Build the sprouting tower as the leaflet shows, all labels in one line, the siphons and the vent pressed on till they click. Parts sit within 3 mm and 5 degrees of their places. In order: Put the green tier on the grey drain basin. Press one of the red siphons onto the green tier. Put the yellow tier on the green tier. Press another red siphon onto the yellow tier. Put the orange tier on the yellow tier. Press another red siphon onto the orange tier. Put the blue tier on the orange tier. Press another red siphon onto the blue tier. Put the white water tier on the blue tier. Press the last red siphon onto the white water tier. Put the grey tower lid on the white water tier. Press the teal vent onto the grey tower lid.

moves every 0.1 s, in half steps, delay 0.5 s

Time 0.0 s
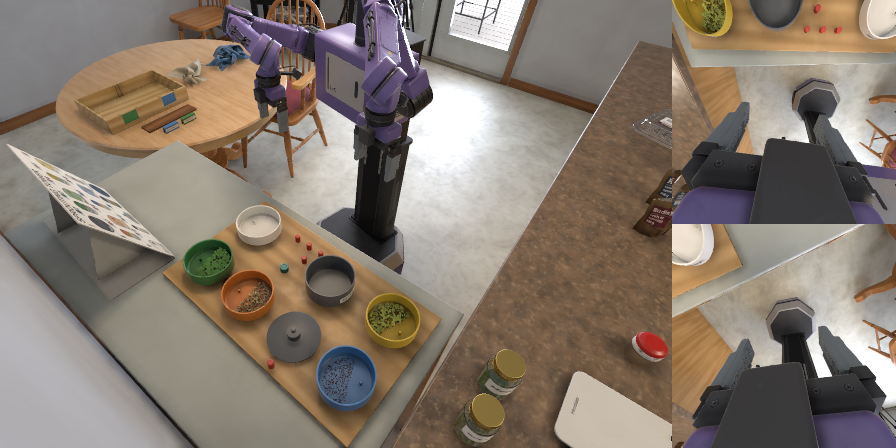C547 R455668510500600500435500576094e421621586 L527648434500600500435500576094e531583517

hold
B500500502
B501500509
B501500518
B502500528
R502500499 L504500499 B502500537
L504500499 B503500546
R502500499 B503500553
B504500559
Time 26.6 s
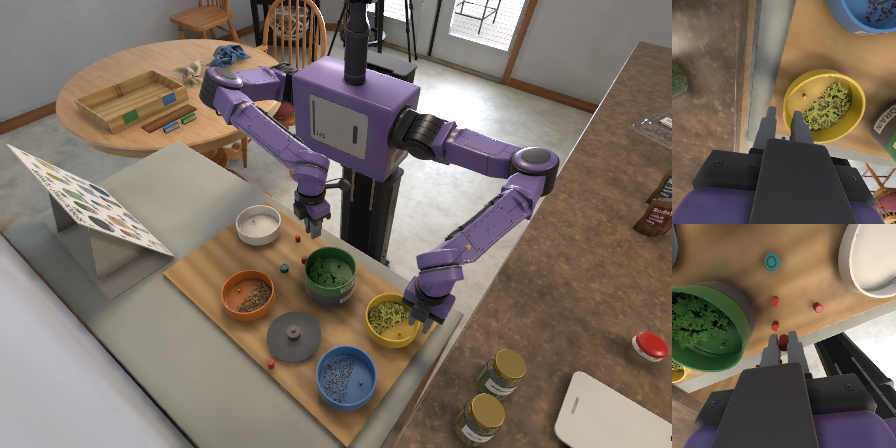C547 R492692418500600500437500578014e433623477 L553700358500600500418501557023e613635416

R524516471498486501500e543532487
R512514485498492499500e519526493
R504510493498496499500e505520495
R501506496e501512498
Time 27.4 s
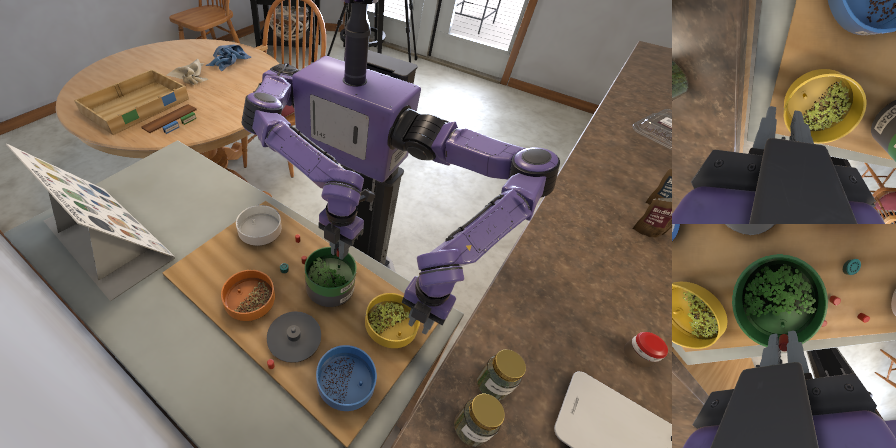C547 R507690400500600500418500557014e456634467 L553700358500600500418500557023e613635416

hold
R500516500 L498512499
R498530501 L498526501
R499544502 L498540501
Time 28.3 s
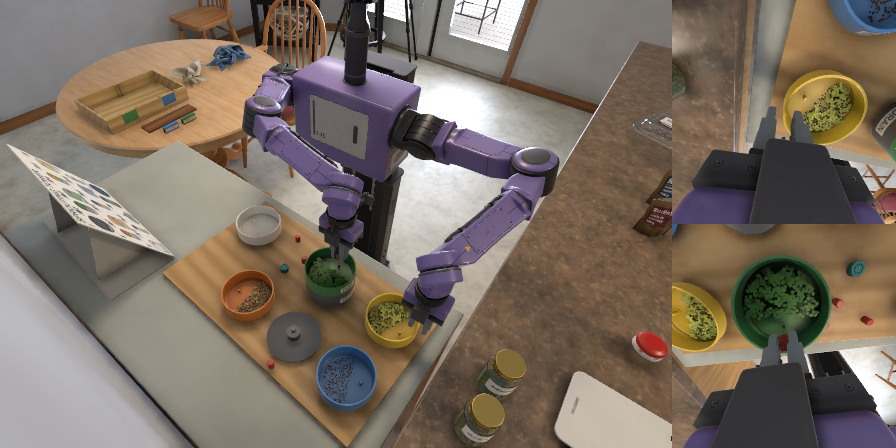C547 R507694400500600500418500557014e456637467 L553703358500600500418500557023e612635415

hold
hold
R500510500
R500520500
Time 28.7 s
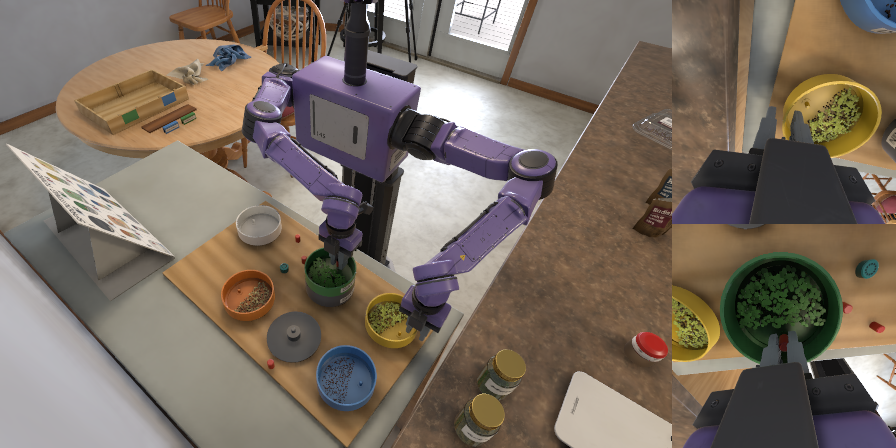C547 R507701400500600500418500557014e456639466 L553710358500600500418500557023e611635415

R500522500e498516499
R500524500e501520496
R500516500
R500506500
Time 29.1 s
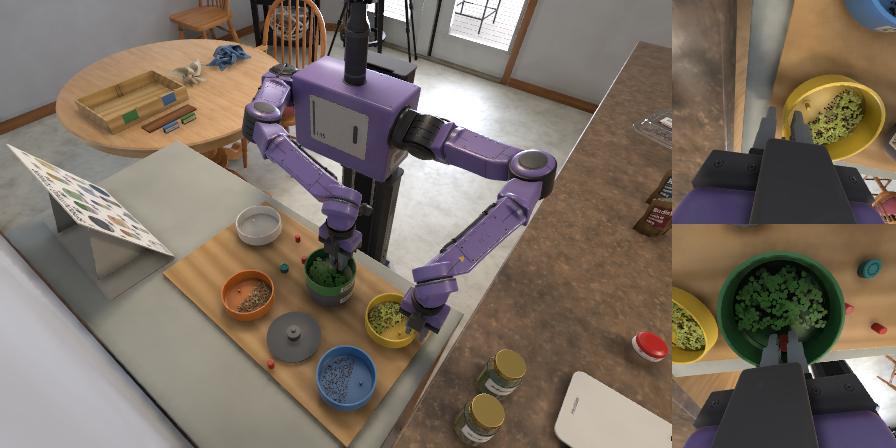C547 R507702400500600500418500557014e455639466 L553710358500600500418500557023e611635415

R500502500
hold
hold
R500502500500500500512 L500500500500500500476
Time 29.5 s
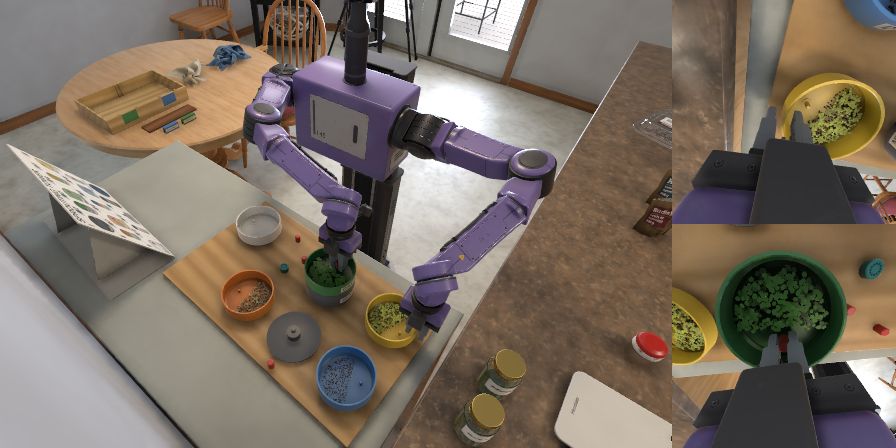C547 R507702400500600499418500557014e455641466 L553710359500600500418500557023e611636415

hold
hold
L500500500
R499496502 L500498500
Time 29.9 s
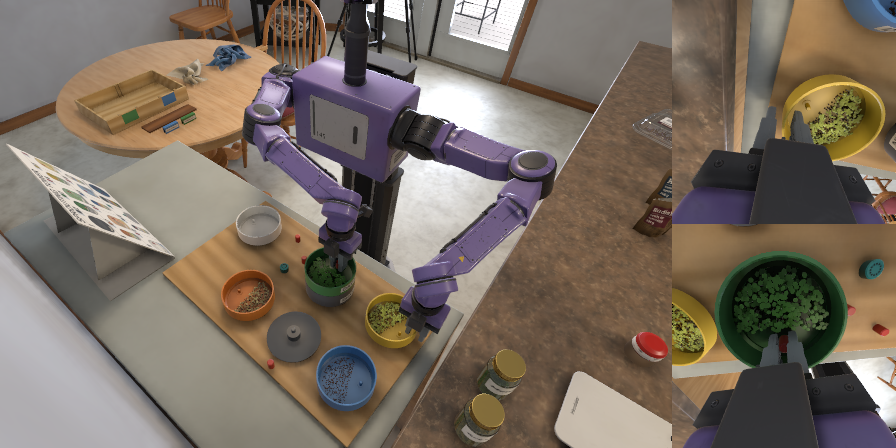C547 R507702400500600500418500557014e455640466 L553710358500600500418500557023e612636415

R499482502 L500484500500502500500
R499462502 L498466499500506500500
R497440503500496500500 L489440495500518500500
R491428510498492499500e483464508 L479420492500536500500
R477438525493478502500e456466511 L461408490500552500500
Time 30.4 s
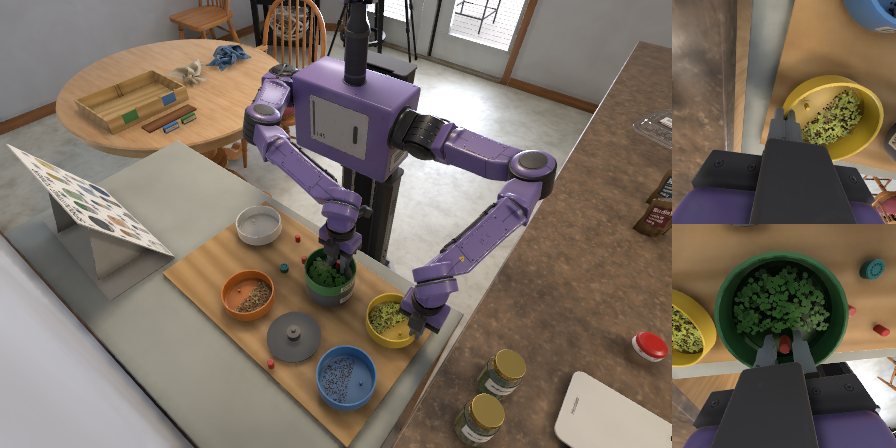C547 R507703400500600500418500557026e455640466 L553710358500600500417500556003e611636415

R458460538488462505500e423474518 L445408496500564500500
R444484553483444508500e398486526 L424416506500568500500e455456482
R436502561481434507500e382500537 L408428519500570500500
R435518565480428505500e376520545 L394448531500572500500
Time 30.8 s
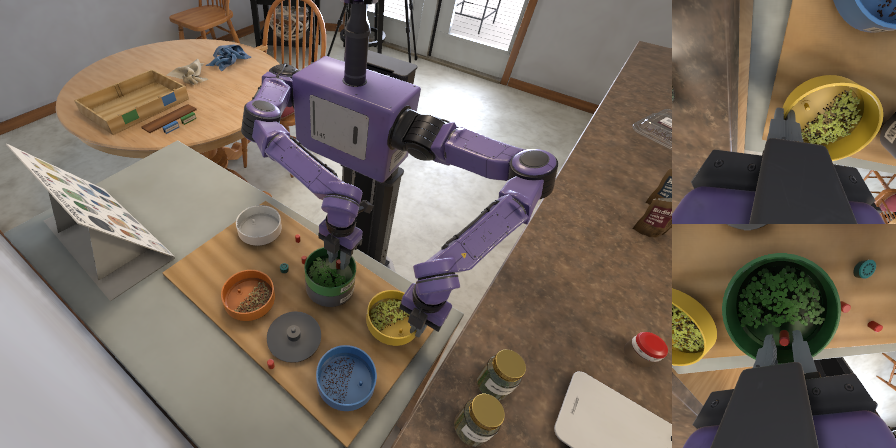C547 R507695400500600500417500556026e454635467 L552704357500600500422500562003e611633415

R437526566479426502500e378538552 L386466539500572500500
R439534564477426500500e380560561 L384482547502570501500
R441538565478426498500e385570572 L387492550501564502500
R445542564478428496500e393584583 L400500548501556502500
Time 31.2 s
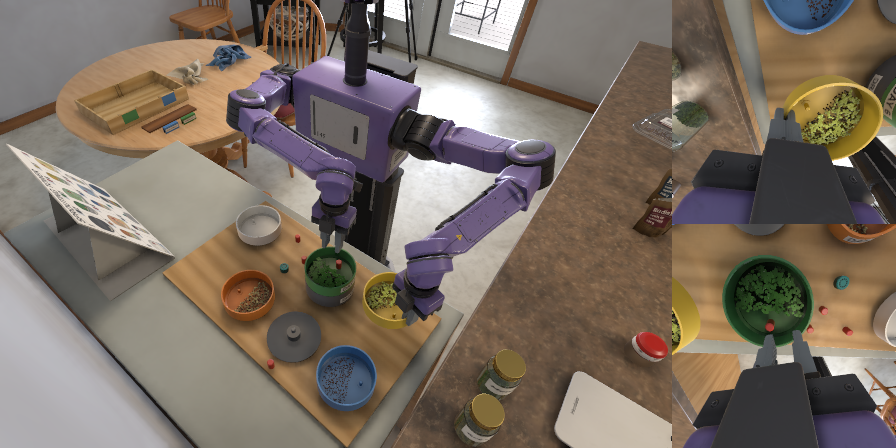C547 R500688408498600491406501533026e438632472 L542688357500600499452501588003e603625412

R450542563481430495500e407586591 L419502540499546502500
R458542555483436493500 L445502529499534502500
R465538544486446492500 L466500518499520502500
R478530529491462494500 L483500510502510501500
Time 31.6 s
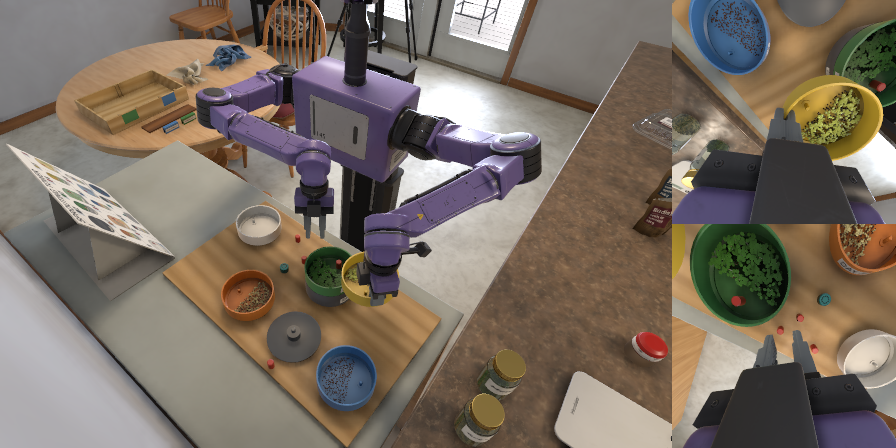C547 R489693419503597477401501488026e416641483 L521682365501600500495500600003e591618408

R490520516495476497500 L490500506502506501500
R496514507499488498500
R499510504499494498500
hold
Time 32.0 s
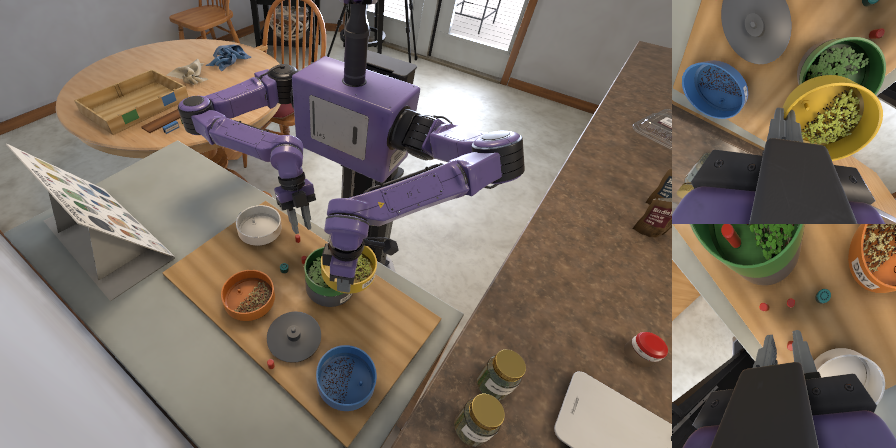C547 R480701430519593469415500448026e401655499 L507682372500600499522501598003e584617406

R499502502500498500500
hold
hold
hold
